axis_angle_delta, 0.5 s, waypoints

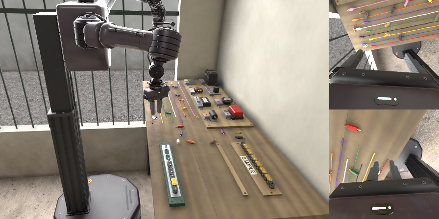R 338 -128 72, 0 -1 -100, -90 -43 0, 27. L 418 292 289, 0 0 -100, -36 -93 0, 110. Base. Camera 158 -1169 596, 19 88 -44, 98 -20 2

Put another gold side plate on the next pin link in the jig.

right position: 0.2 6.5 -1.8; rotation: 0.11 0.00 0.99 4.9
left position: 0.0 0.0 0.0
base: 0.0 0.0 0.0
